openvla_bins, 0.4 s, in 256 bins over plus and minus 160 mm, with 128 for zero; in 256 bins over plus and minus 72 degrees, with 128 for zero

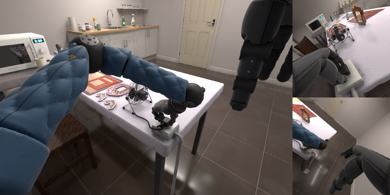R 141 -22 194, 0 86 51, 65 -39 65, 96, tips 17 -13 122, 29 106 124, 6 107 125, -18 107 121. L 81 94 606, 10 76 64, 75 36 -55, 33, tips 16 -20 124, 26 -69 125, 6 -69 124, -13 -42 57. Camera 1213, 0 -86 -51

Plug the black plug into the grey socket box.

128 128 128 128 128 128 255 128 128 128 128 128 128 128 128 128 128 128 128 128 119 122 128 129 130 119 129 136 128 129 121 128 128 121 128 128 128 131
